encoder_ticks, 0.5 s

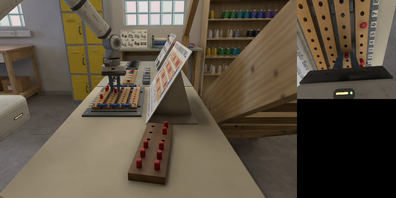R joints -48 44 93 0 42 138, 453 434 48, 0 0 -100, -100 0 0, 22. Torso joints 536. Camera 636 -512 348, -2 94 -35, 100 2 -1
1504,2548,3110,2049,2530,3617,22,536

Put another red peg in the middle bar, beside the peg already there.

1598,2472,3194,2050,2522,3523,23,536
